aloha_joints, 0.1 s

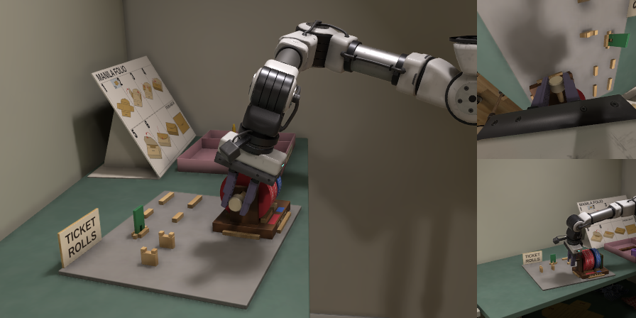R joints 17 104 -92 117 -97 87 8, 640 279 87, 32 -4 -95, 95 4 32, 26. Torso joints 578. Camera 332 1039 429, 35 -89 -30, -93 -36 -2
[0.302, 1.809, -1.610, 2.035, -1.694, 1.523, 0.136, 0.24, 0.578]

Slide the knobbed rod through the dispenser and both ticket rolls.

[0.292, 1.846, -1.651, 2.117, -1.822, 1.521, 0.245, 0.18, 0.578]
